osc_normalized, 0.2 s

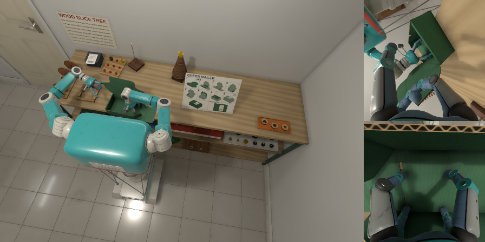R 400 48 814, 0 0 -100, 76 65 0, 101, tips 0 -54 123, 59 0 123, 0 61 123, -56 0 123. L 458 275 935, -26 -85 -46, -10 50 -86, 0, tips 0 -21 97, 73 0 123, 0 -17 81, -65 0 126. Base. Camera -317 -394 2176, 44 2 -90, 14 -99 5

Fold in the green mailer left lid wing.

[0.000, 0.000, 0.000, 0.000, 0.000, 0.000, -0.70, 0.000, 0.000, 0.000, 0.000, 0.000, 0.000, 0.000, 0.000, 0.000, 0.000, 0.000, 0.000, -0.103, -0.050, 0.000, 0.000, 0.000, 0.000, 1.00, 0.000, 0.000, 0.000, 0.000, 0.000, 0.000, 0.000, 0.000, 0.000, 0.000, 0.000, 0.000, 0.000, 0.000, 0.000]
